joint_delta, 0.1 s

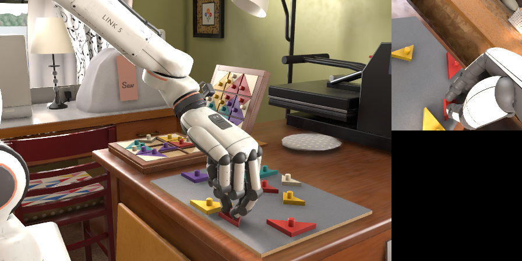R joints -13 -6 134 -66 63 91, 481 -41 39, 1 -3 -100, 43 -90 3, 4, tips 21 53 176, 34 75 178, 9 80 178, -14 57 94, -31 55 85. Torso joints 370. Camera 89 -664 371, 44 87 -24, 89 -45 0

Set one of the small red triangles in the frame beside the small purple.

R499502501497500503496t501511497i499498498m500492497r500500496l501501496
